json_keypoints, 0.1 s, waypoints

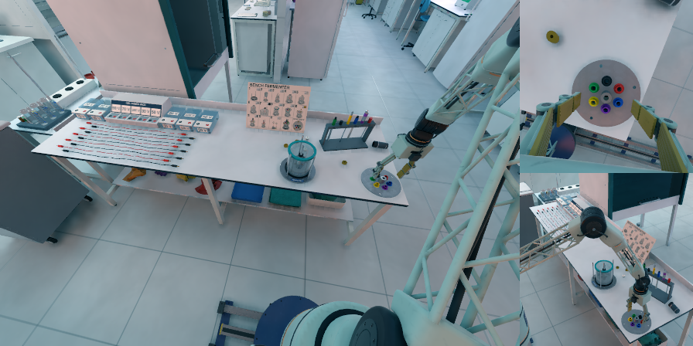R 799 -338 74, 0 0 -100, 18 -98 0, 125. Base. Camera 55 224 865, 62 11 -78, 18 -98 0
{"arm": {"points": [799.9, -338.6, 193.7, 786.2, -267.2, 73.9, 812.8, -409.7, 73.6]}, "base": [0.0, 0.0, 0.000]}

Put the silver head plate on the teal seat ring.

{"arm": {"points": [799.4, -338.9, 192.1, 780.4, -268.7, 72.2, 819.6, -408.3, 72.0]}, "base": [0.0, -0.5, 0.000]}
